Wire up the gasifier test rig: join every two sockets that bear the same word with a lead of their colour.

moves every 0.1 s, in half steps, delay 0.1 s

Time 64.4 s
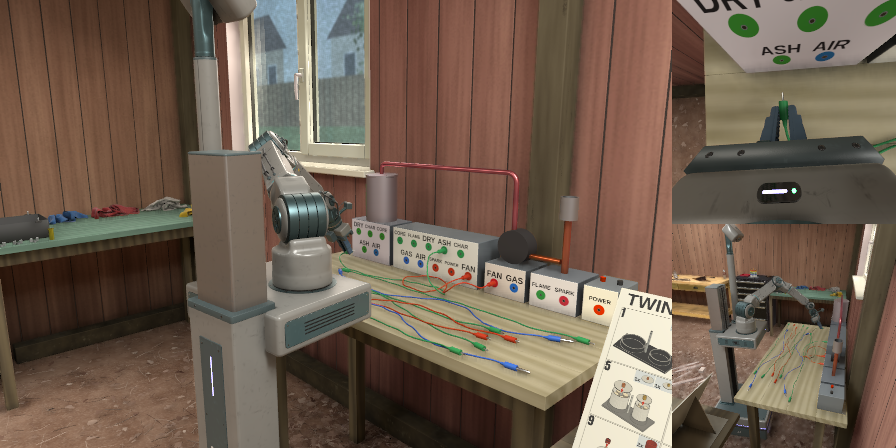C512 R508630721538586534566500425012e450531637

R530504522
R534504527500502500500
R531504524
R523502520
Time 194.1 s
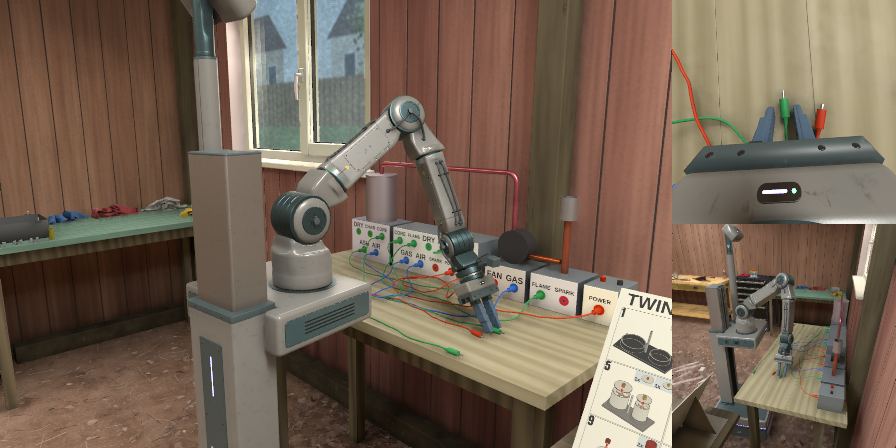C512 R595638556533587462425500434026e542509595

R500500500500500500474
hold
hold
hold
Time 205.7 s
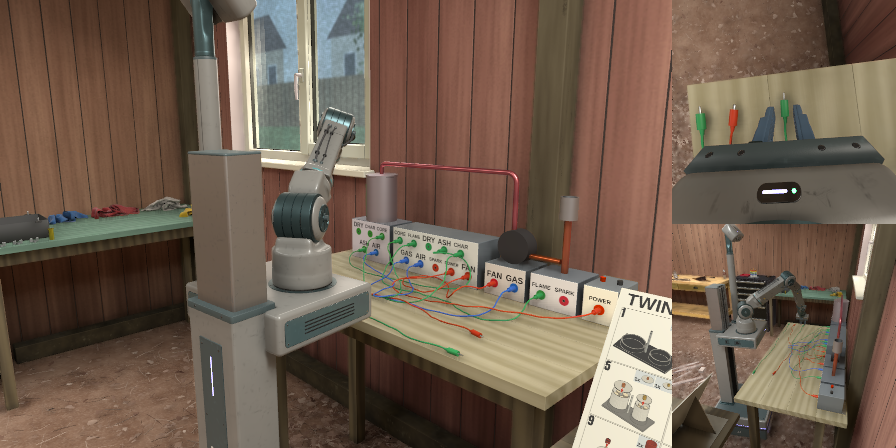C512 R460634706469587539579500561026e500516632

R500520500
R500512500
hold
hold
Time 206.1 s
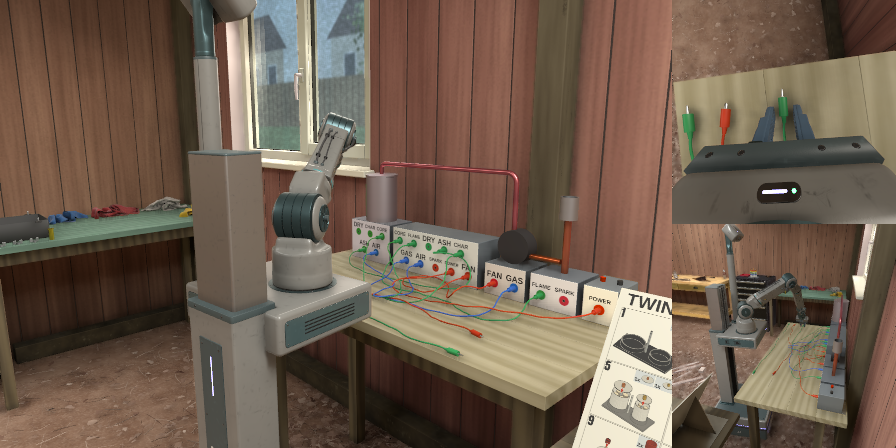C512 R460637706469587540579500561026e500518633

R499502498499500498474
hold
R500502500500500500500
hold
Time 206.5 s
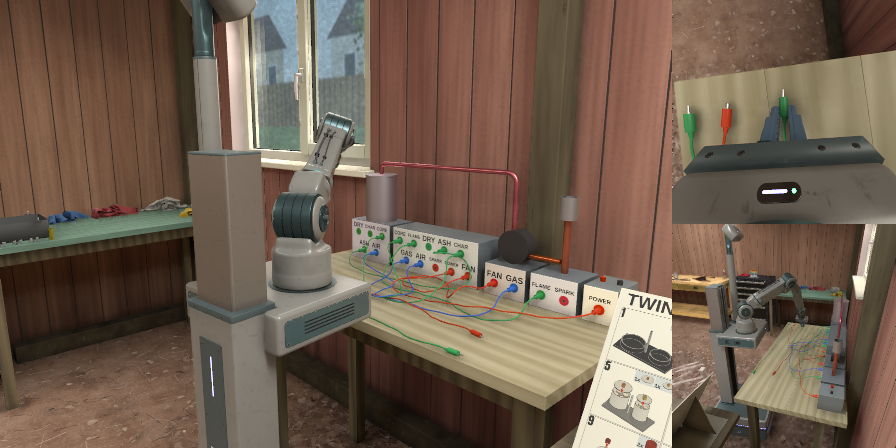C512 R459637706470587539579500561012e499518633

hold
hold
R503494498500500500504
R506486498500502500500
R512474499500506500500
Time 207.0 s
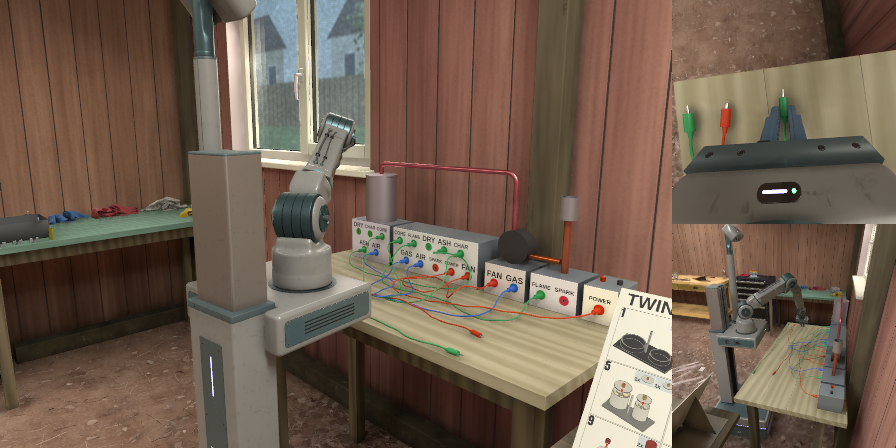C512 R460637706470587539579500561012e500517632

R516466498500512500500
R523460497500520500500
R529460498500528500500
R531464501500534500500
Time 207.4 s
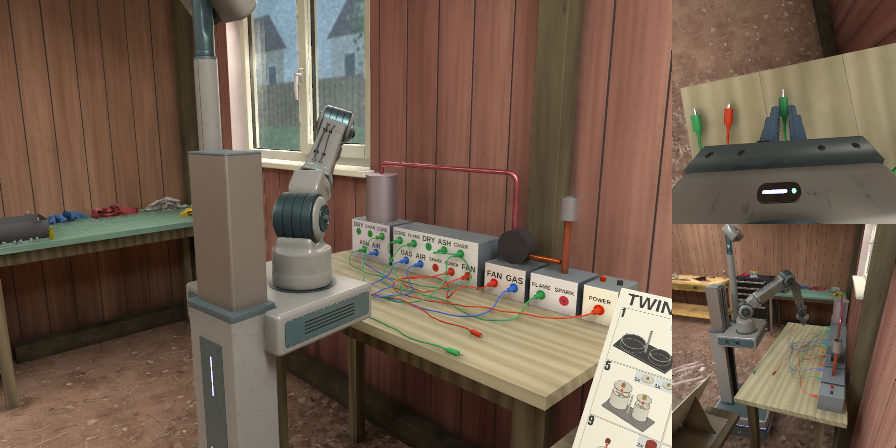C512 R464629705474587543586500552012e497509628

R535468503502536499500
R537472504500538497500
R539474505499538498500
R541476506500538500500
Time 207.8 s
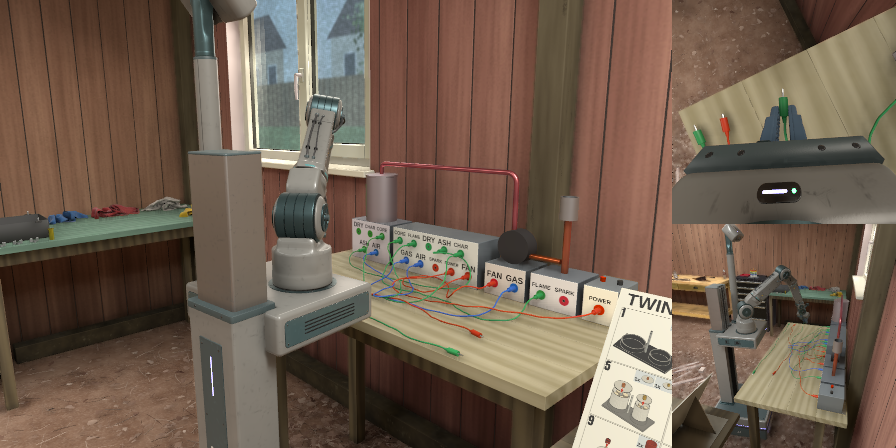C512 R471623706487587548596500527012e487502624

R544480504500538500500
R545480505502538499500
R545482505502536499500
R548484506500536500500
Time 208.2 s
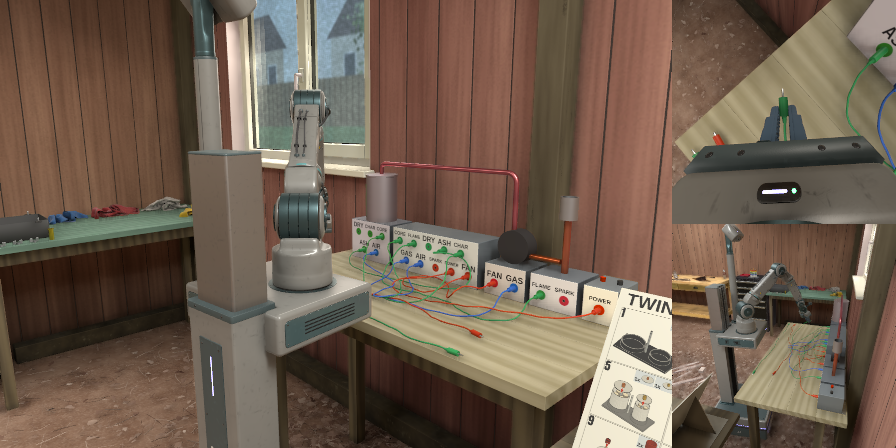C512 R480619707501587550600500499012e476500623

R548484506500538500500
R545484505500538497500
R545484505500538497500
R545486505500538500500
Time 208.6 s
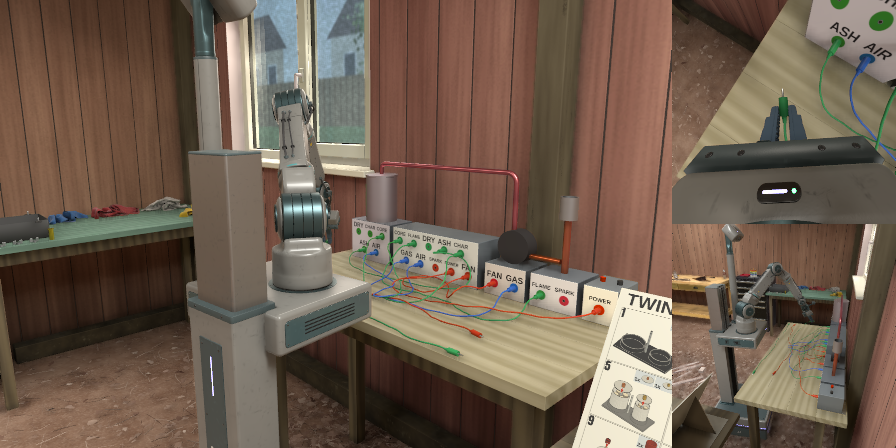C512 R490616708515587548596500471012e463502623

R546486507500538500500
R545490508502536499500
R541490511502536499500
R544492511500536500500
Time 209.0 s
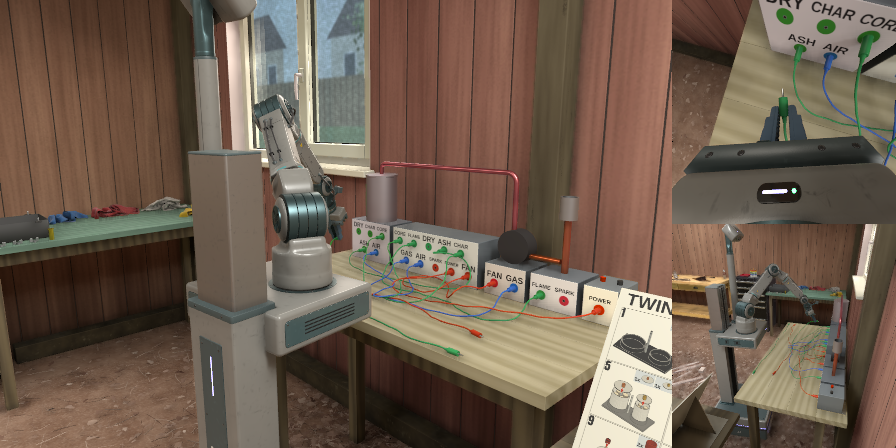C512 R500613710527587542584500446012e452508625

R544494514500534500500
R540498515502528499500
R536502513502522499500
R526504510500514500500
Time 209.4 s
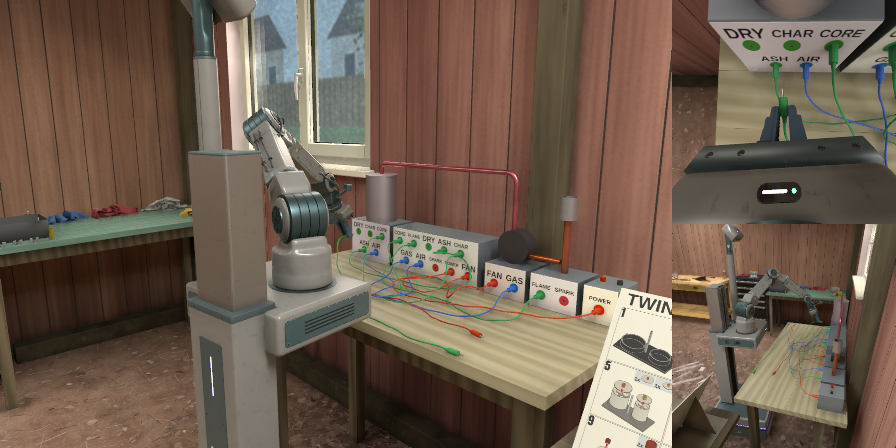C512 R509612713536587535569500428012e447517630

R517504509
hold
R503500500
hold
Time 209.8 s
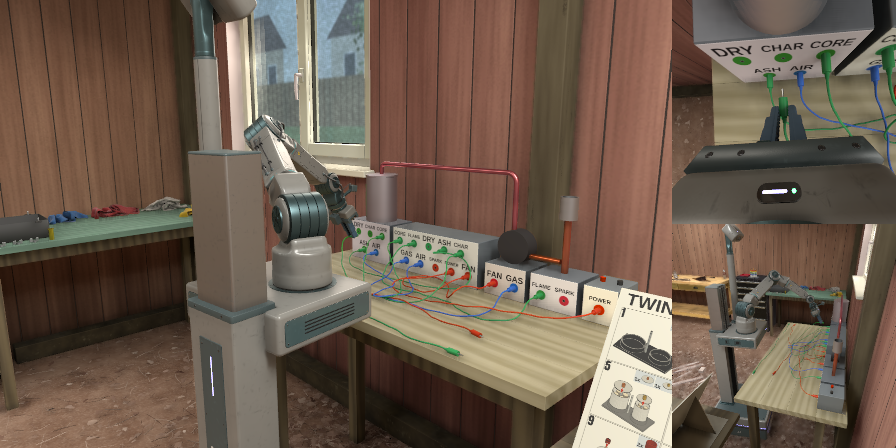C512 R512613714537587533566500425012e448519631

hold
hold
R509500505500502500500
R520502512
R530506519
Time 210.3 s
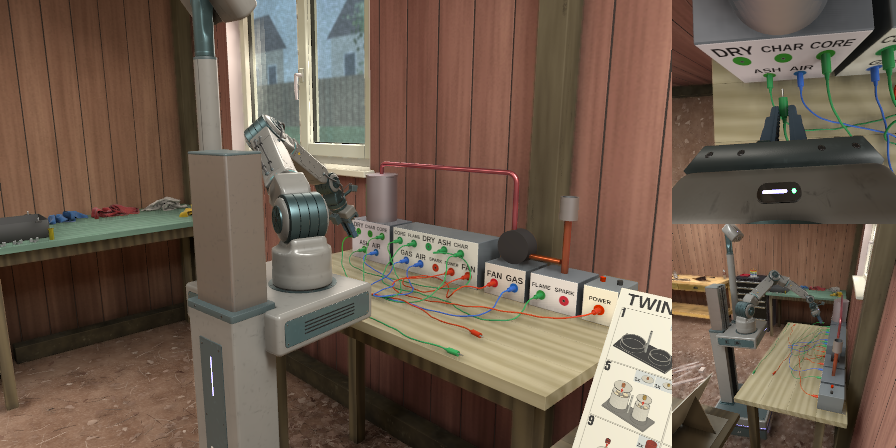C512 R513613715538587532565500424012e449520632

R536506523500502500500
R533504522e519524518
R525500519
R520500515
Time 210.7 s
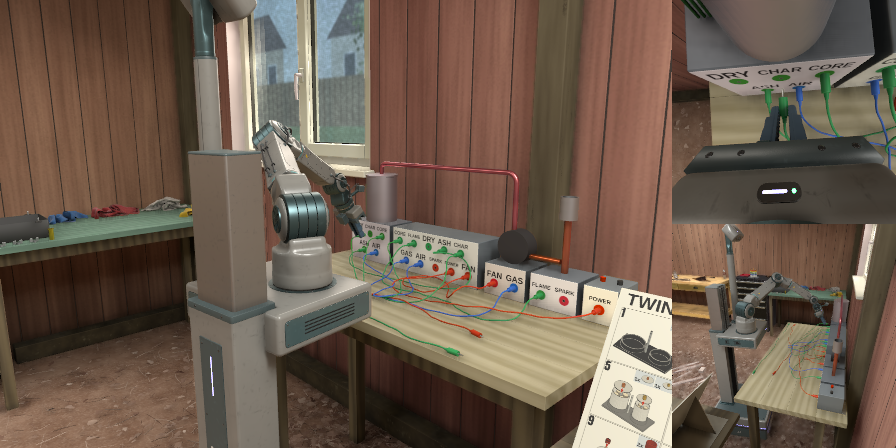C512 R520614720538587532565500424012e454525636

R520500515502500499500
R520500515
R520498515503500498500
R520498515503500495500
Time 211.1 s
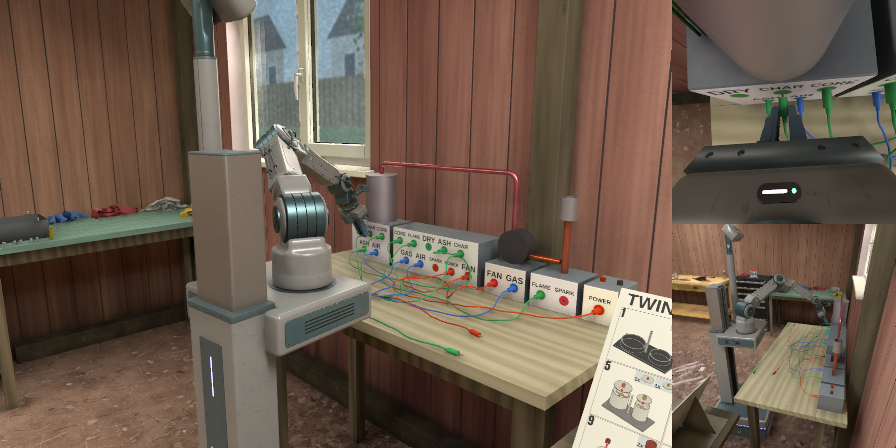C512 R524614723538587532565500424012e457527638

R521498517505500493500
R521498517
R525498519506500495500
R525498519
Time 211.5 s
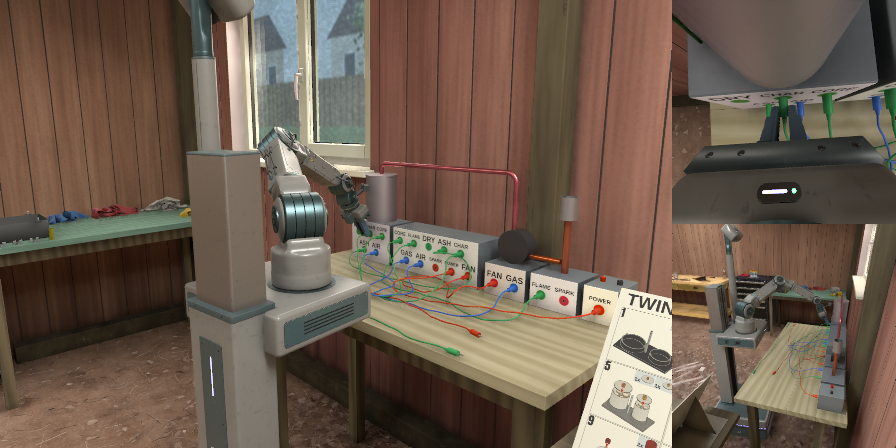C512 R525614724540586533565499424012e457528639

hold
hold
hold
hold
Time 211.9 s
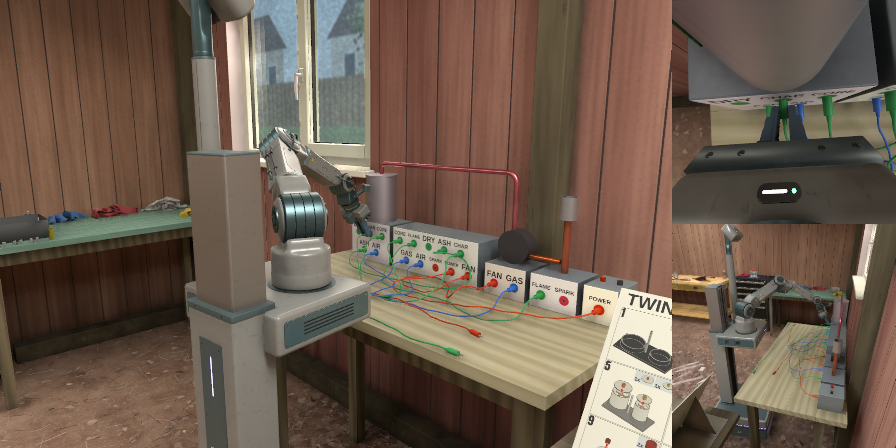C512 R525614724540586533565499424012e458528639

R516498510503500498500
R509500505502500499500
R504500499500500500500
R500500497498500501500
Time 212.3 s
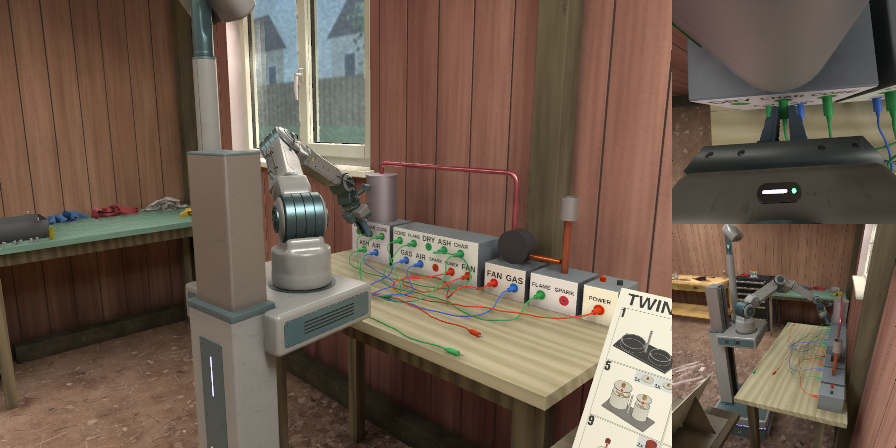C512 R525614724539586533565500424012e458528638

R499500496
R501500494500500500500
R499500496
hold
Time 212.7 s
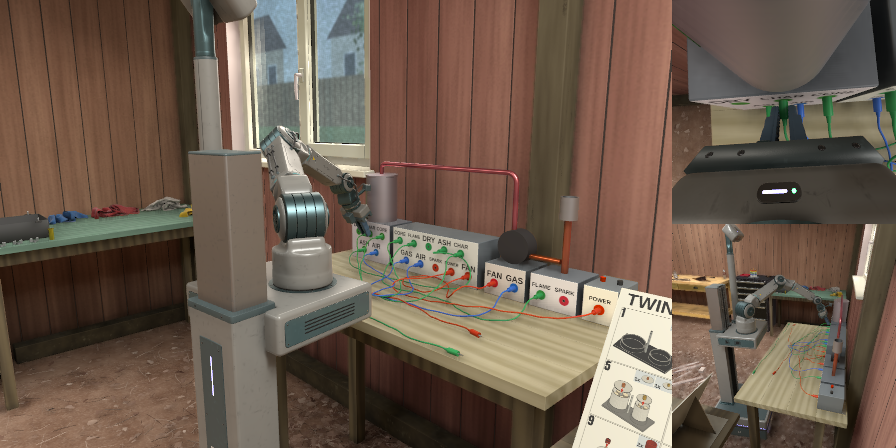C512 R525614724538586533565500424012e458527638

R498500497498502501510
hold
R498498497500500500504
R496496495
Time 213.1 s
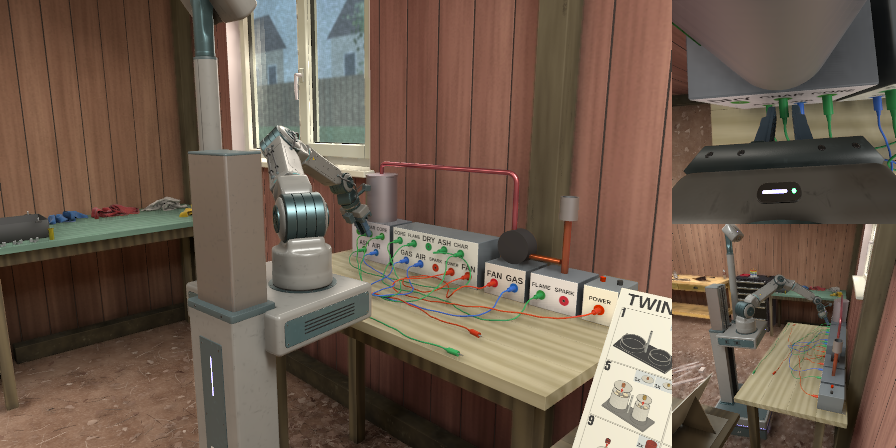C512 R525614724538587532565500424026e458527638

R490492490
R476486483500496500500
R463480473500490500500
R451478467500482500500
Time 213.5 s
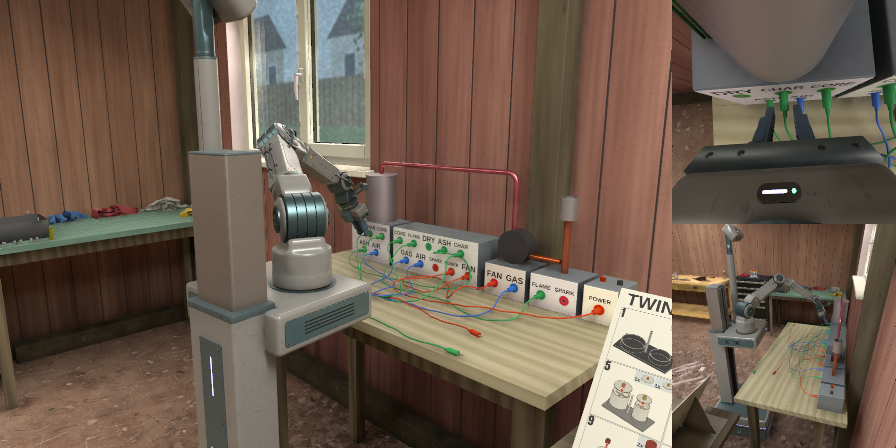C512 R521612721537586534567500425026e455522634

R440482463500476500500
R434488465497470500500
R431492468497466500500
R435498472498464501500
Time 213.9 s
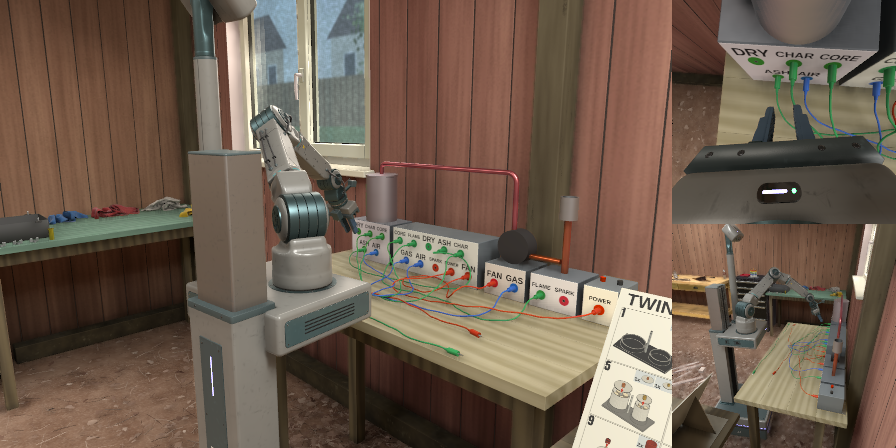C512 R508608714531587540580499440026e454508626

R439502477500462500500
R440506482500462500500
R438506483498464501500
R437504481498464501500
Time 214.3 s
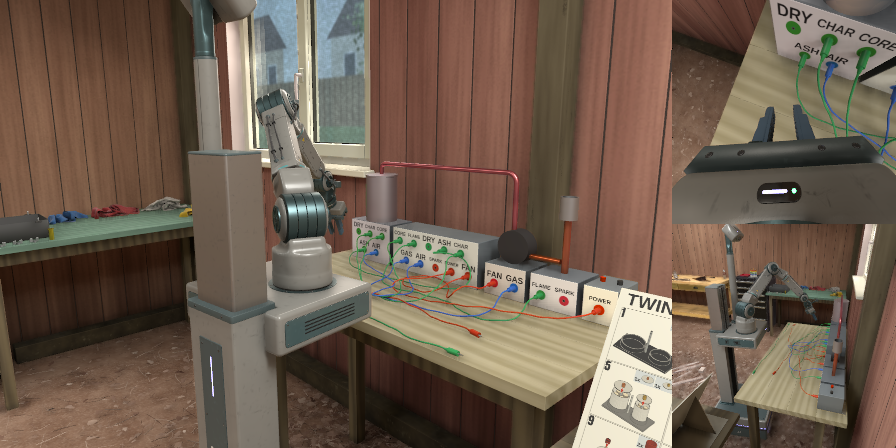C512 R494609709518586547594499465026e461499620

R435504480498462501500
R434504478498462501500
R433506476500464500500
R429508475500464500500
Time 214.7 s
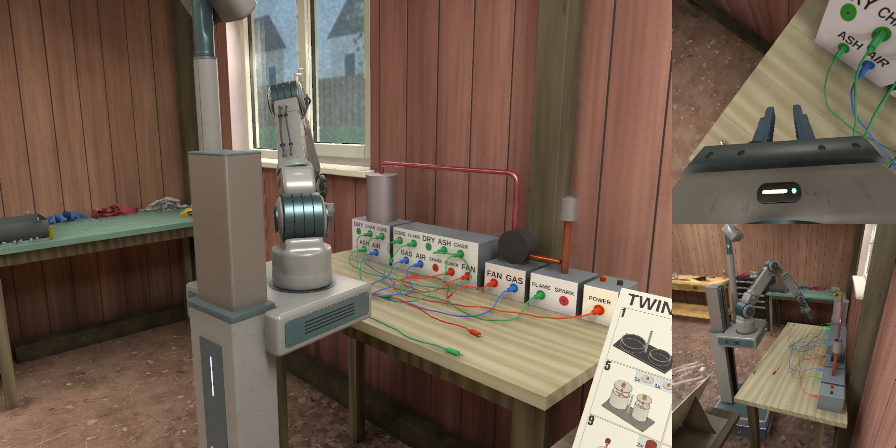C512 R480610704505587550600499492026e469494616

R426512471498462501500
R428518473498462501500
R430524473500464503500
R429532475500464503500
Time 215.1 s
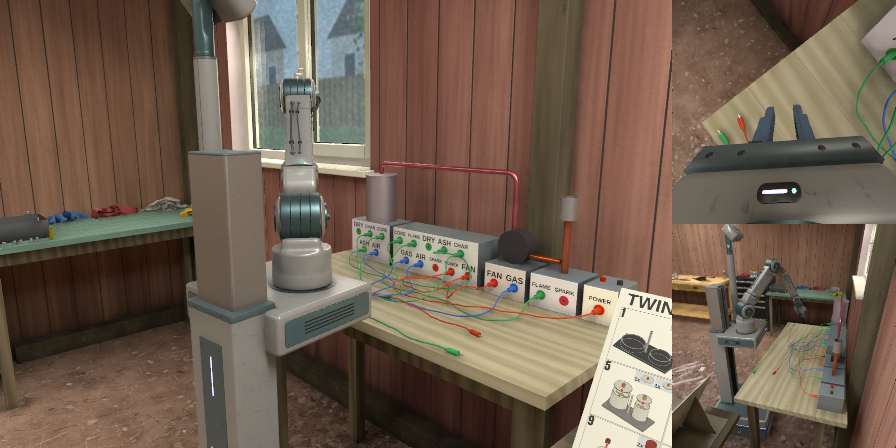C512 R464613699491587549598499519026e477494616

R432534475500462500500
R435540475500464500500
R438542480498468501500
R450540486498474501500
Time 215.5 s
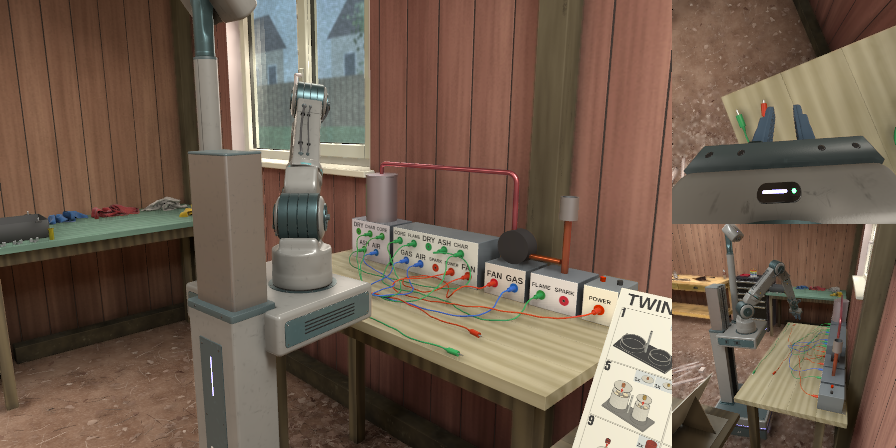C512 R450620693478587545590499545026e483499621

R461534490500480500500
R475526494500488500500
R486518498
R494508499
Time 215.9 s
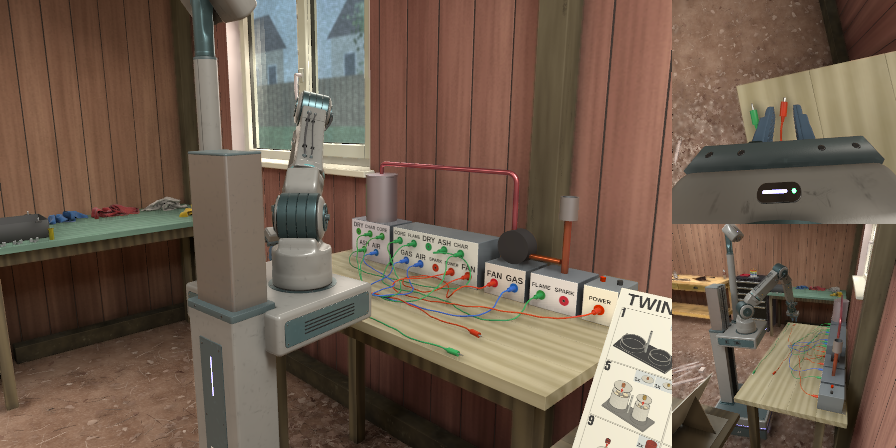C512 R443627692473587542583499556026e483504626

hold
hold
hold
hold
R501508502500506500500
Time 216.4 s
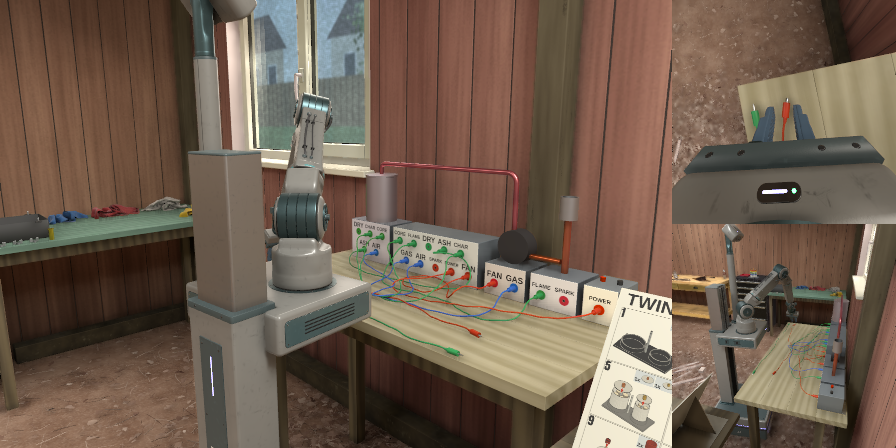C512 R442628692473587541583500556026e483504626

R501516502501514502500
R501526502501522502500e482514512
R503532500500526500500e477518516
R502536499500518500500e484522518
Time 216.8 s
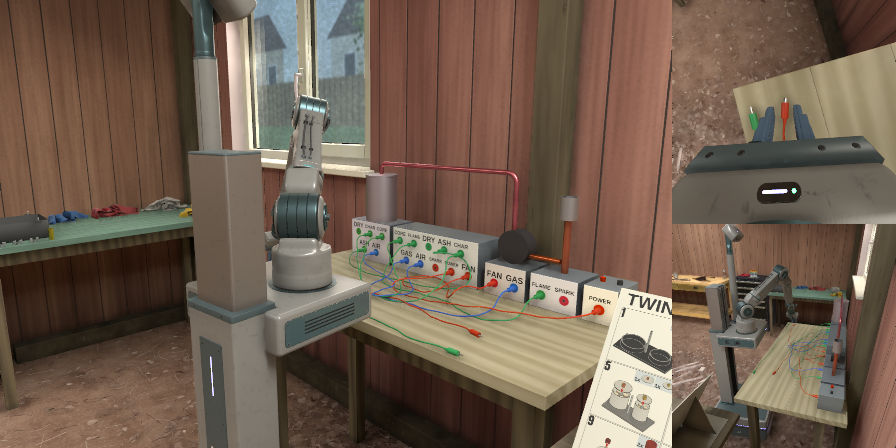C512 R442632692477586545589500545026e479507628

R502532499
R502524499
R500514500
hold
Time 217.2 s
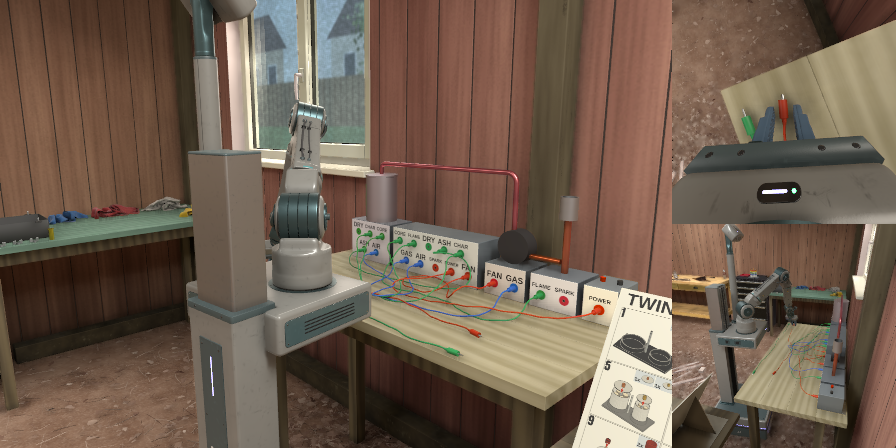C512 R442638692479586546592500540026e479510631

R500506500
R500506500500500500474
hold
hold
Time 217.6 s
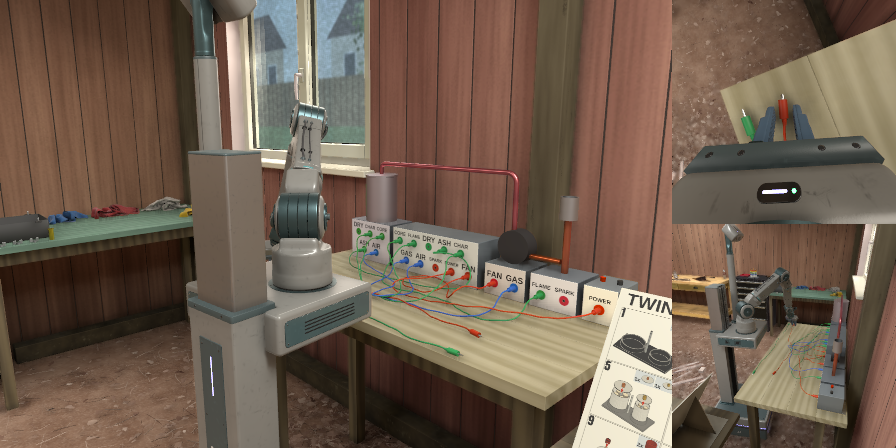C512 R442638692479586546592500540012e480510631

R503506500499500498500
hold
hold
R504498499499500498504
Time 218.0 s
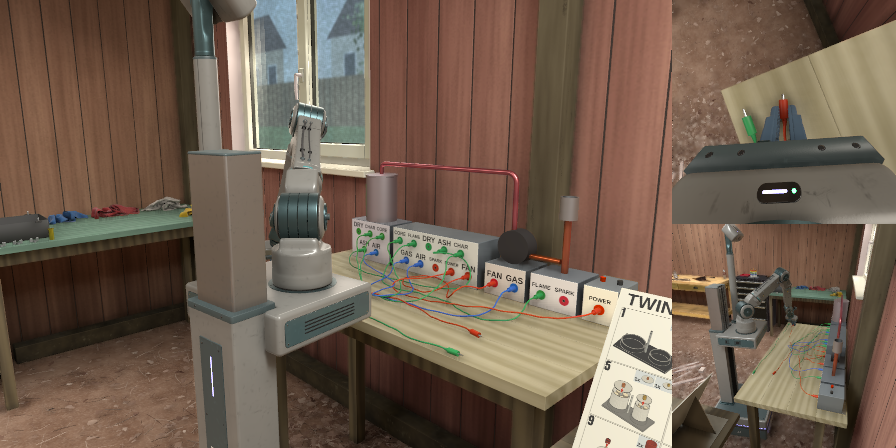C512 R442638692479586546592500540012e479510631

R508490497
R512468493500504500500
R522448485500508500500
R536432481500514500500
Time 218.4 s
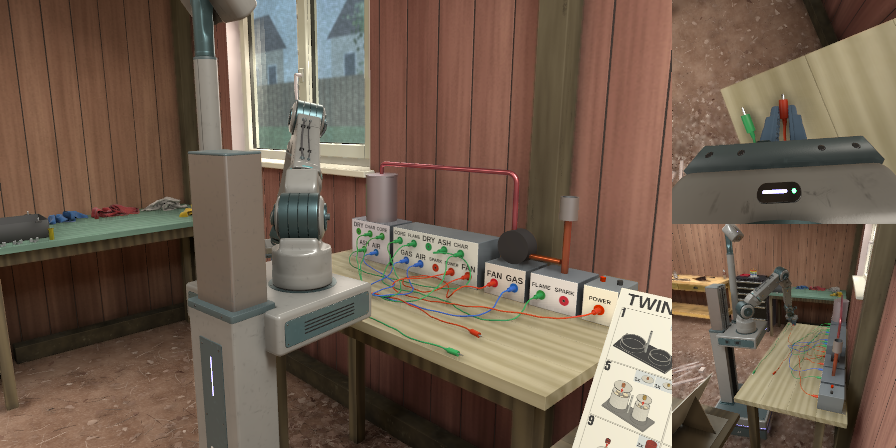C512 R444633691481586547592500538012e479504627

R548424477498518501500
R566424473498524501500
R577430472500526500500
R588444469500528500500
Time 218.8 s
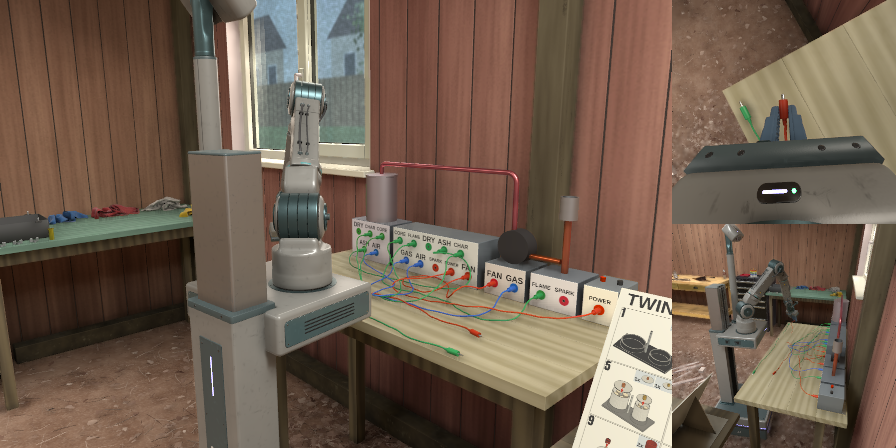C512 R456618686487587548597501524012e480491613

R595460468500530500500
R604476467500530500500
R608486466500532500500
R610494464500532500500
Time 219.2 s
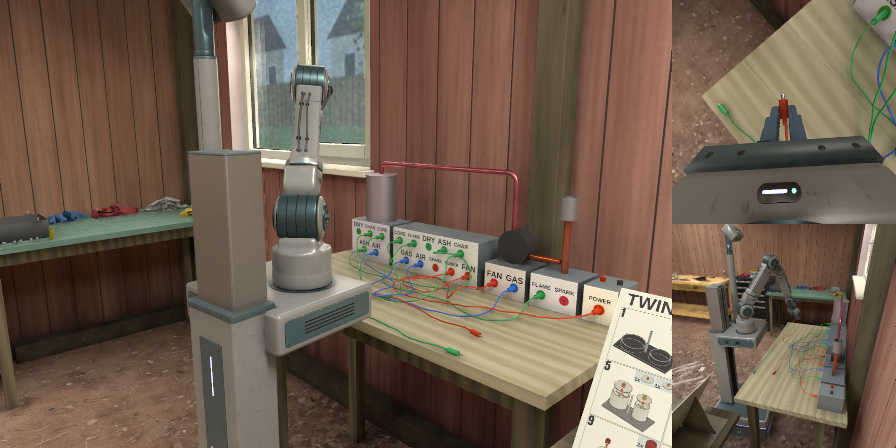C512 R477610679498586550600501502012e486484603

R608498463499532498500
R608500463499532498500
R607500464502532499500
R608502463502532499500
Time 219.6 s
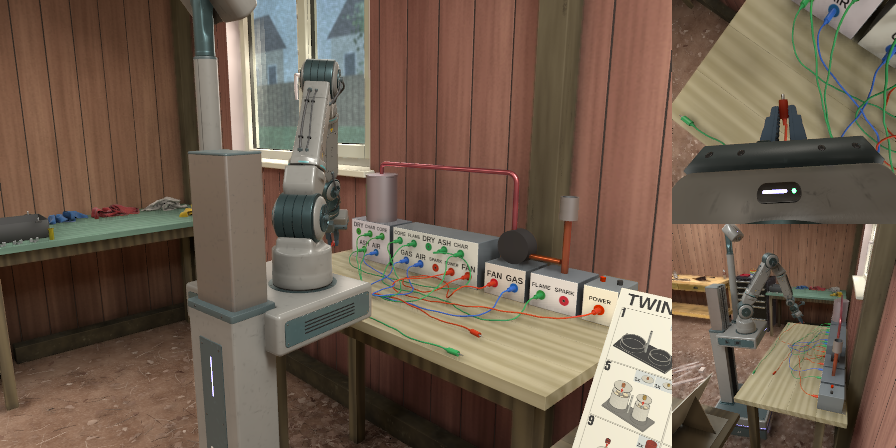C512 R500609671510587549598501479012e493482599

R610502462500532500500
R607506461500530500500
R606510460500530500500
R604520461499532498500e546514500
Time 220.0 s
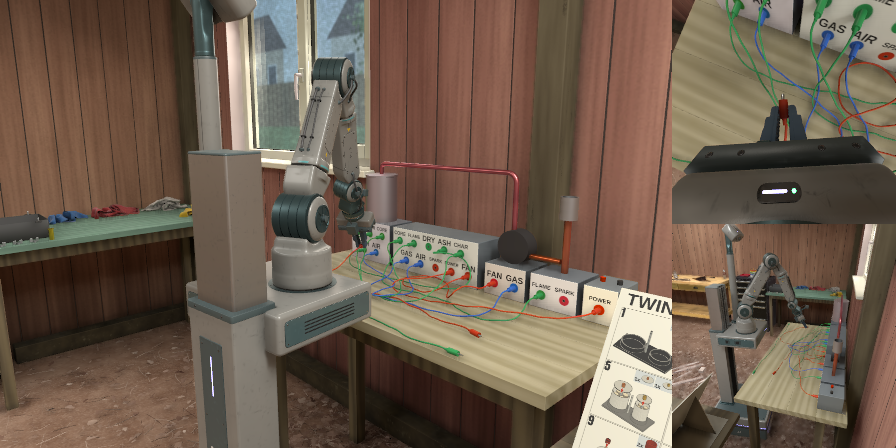C512 R524610663521586546590501457012e502483596

R600530465499532498500e552522507
R596542467500530500500e556530517
R593550472500528500500e559538523
R588554482499526498500
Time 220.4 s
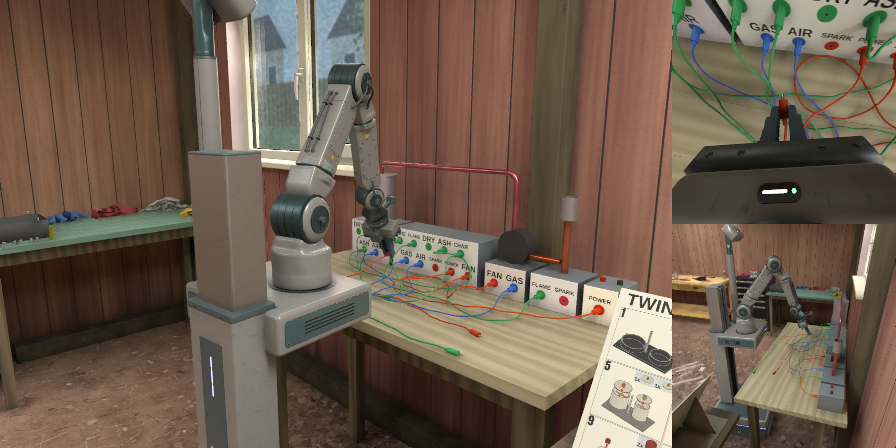C512 R545618656531586540578501437012e514489599

R581552492500524497500
R566544499502518499500
R549532504500512500500
R533520507
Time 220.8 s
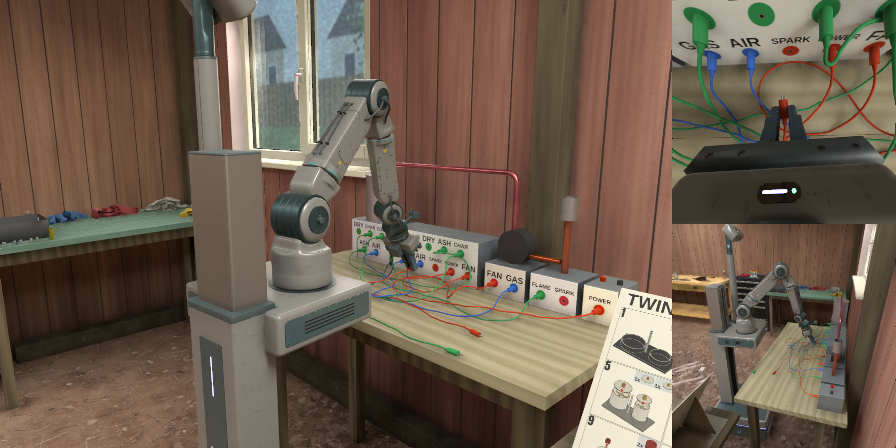C512 R561628655537586534567501426012e523498604

R518510506500502500500
R507504502
R501500502
hold
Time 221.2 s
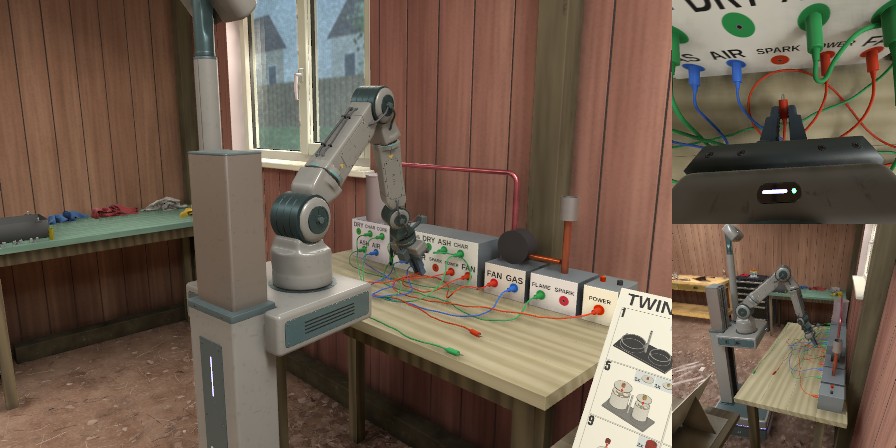C512 R565630656538586533566501425012e524500605

hold
hold
R508500507
R517498515
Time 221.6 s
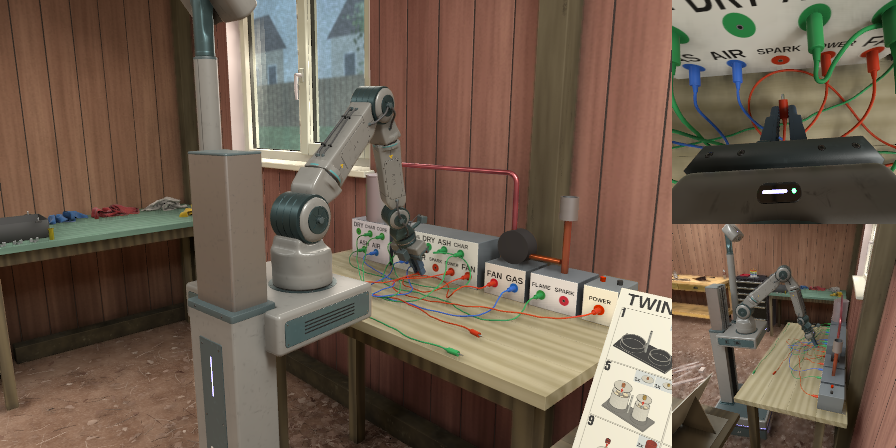C512 R565630656538586533566501425012e524500606

R527498525
R532498528
R530498525
R525498521
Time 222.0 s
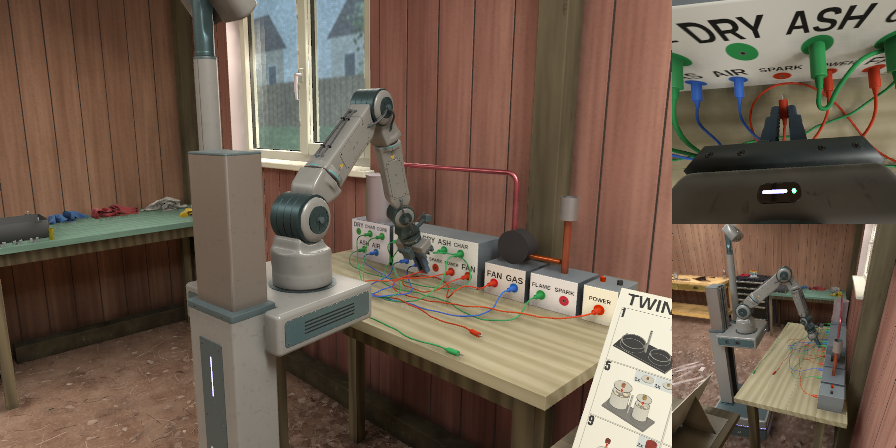C512 R570630661537587533566501425012e523502609

R519498518502500499500
R520500515
R518500514500500497500
R518498516502500496500
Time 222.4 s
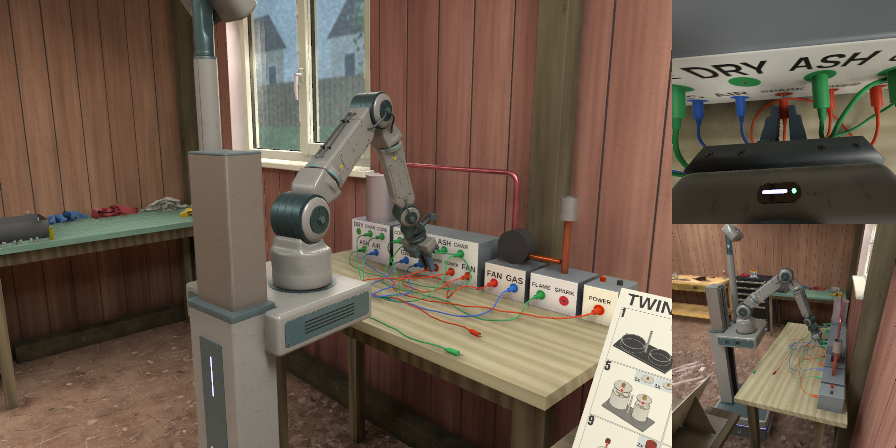C512 R575630664538586534566501425012e523504611

R519498518503500495500
R519498518506500495500
R523498523
R524498524505500493500
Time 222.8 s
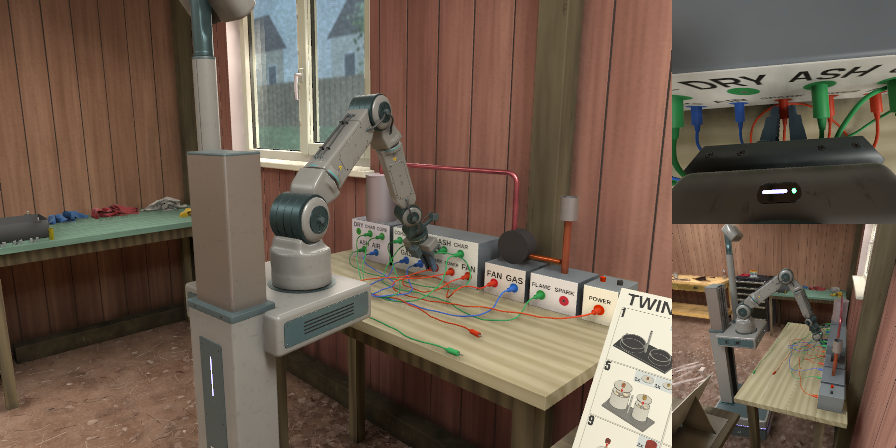C512 R576630665538586534565501424012e523505612

R524498524
hold
hold
hold
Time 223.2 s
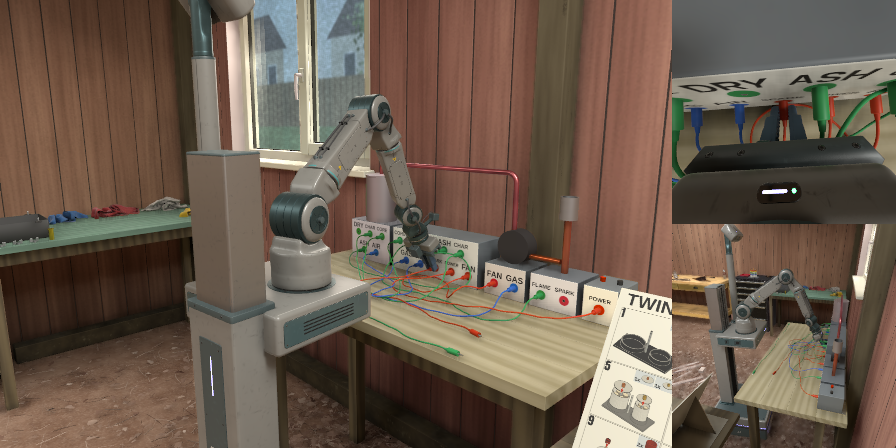C512 R576630666538586533565500424012e523505613

hold
R516498518
R510498510503498498500
R504498505502498499500
R497500500500500500500
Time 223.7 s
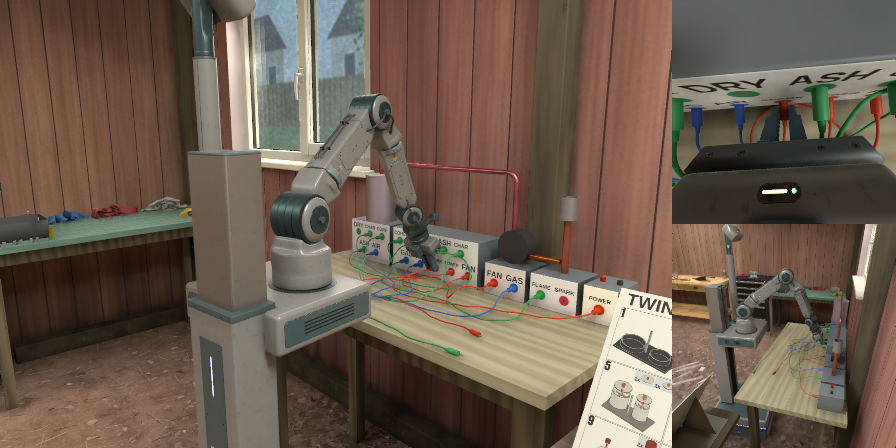C512 R576630666538586534566500424012e523505612

R497500500
hold
hold
R497500500500500500510
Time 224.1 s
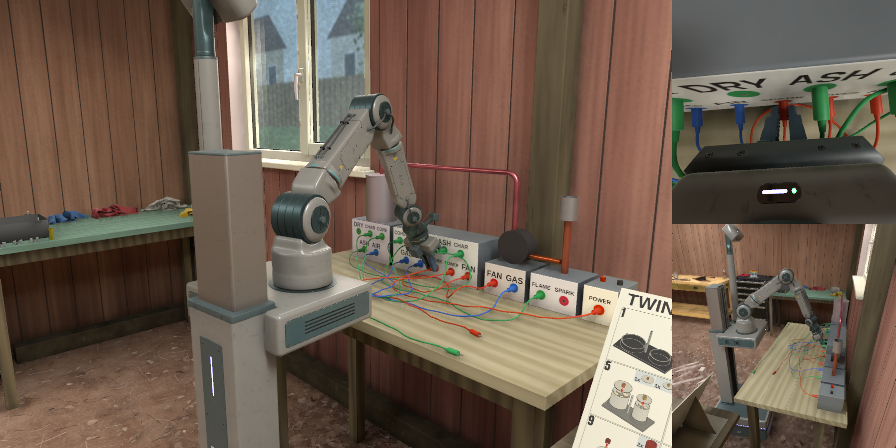C512 R576630666538586533565500424012e523505612

hold
hold
hold
R499496496500500500504
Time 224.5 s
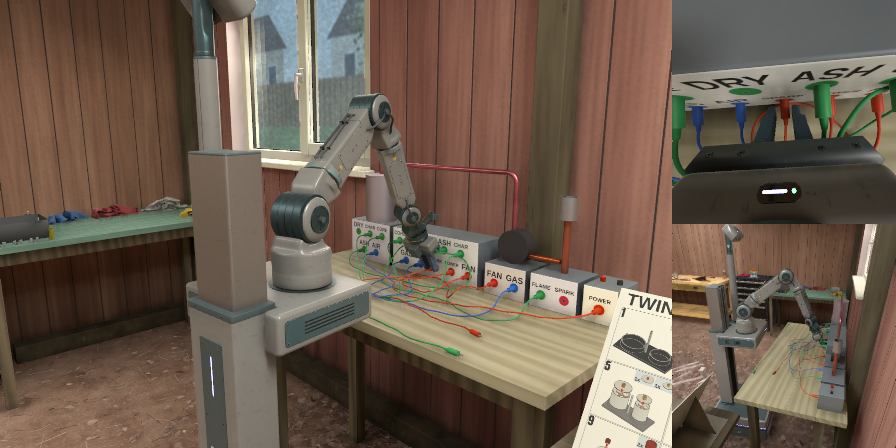C512 R575630666538586533565500424022e523505612

R495492494
R488484484
R480474472500504500500
R474464454500512500500
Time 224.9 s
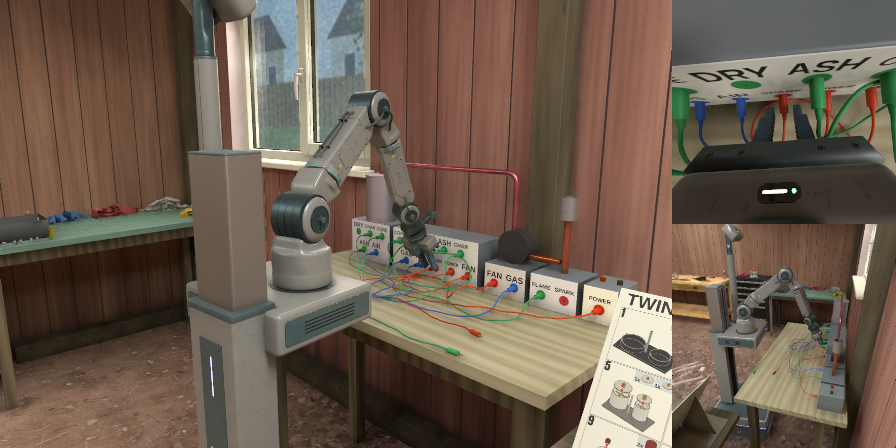C512 R573627662539586533564500424026e521501609

R468456441500518500500
R469452425500526500500
R474452416500532500500
R483456411500536500500
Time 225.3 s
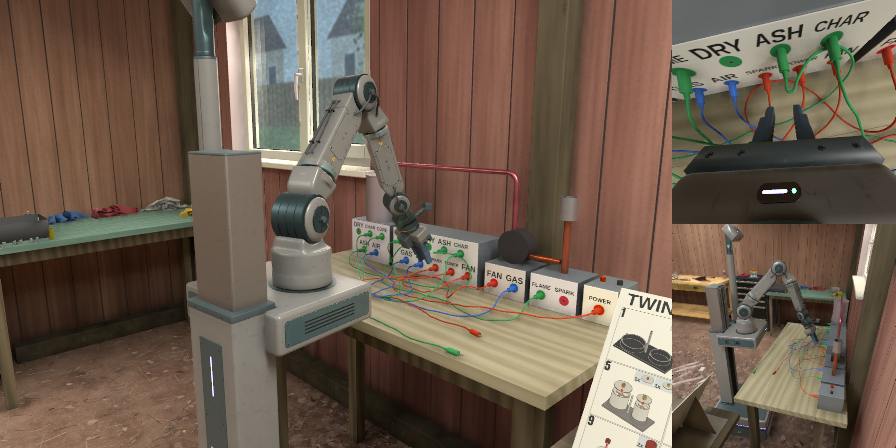C512 R567617647544586526550501413026e509490603

R496462411498536501500
R510470416498536501500
R520480423500536500500
R530488428500536500500
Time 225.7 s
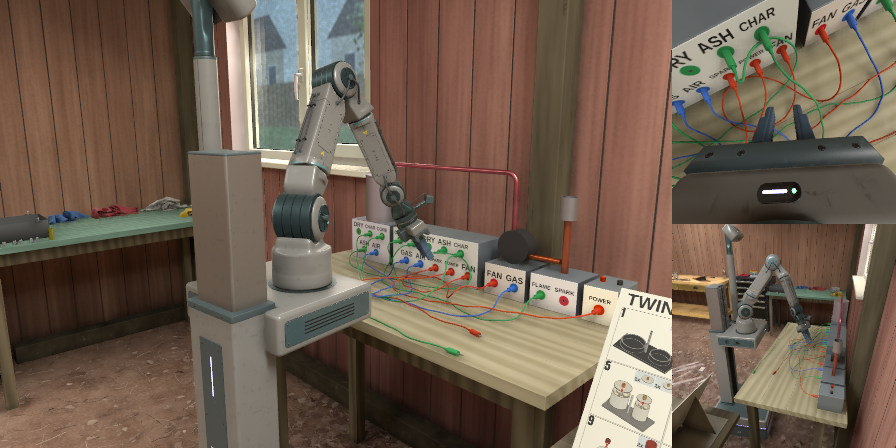C512 R568610629549586514525501403026e497485602

R533492428499536498500
R531494430499536498500
R527496425500536500500
R525498422500536500500
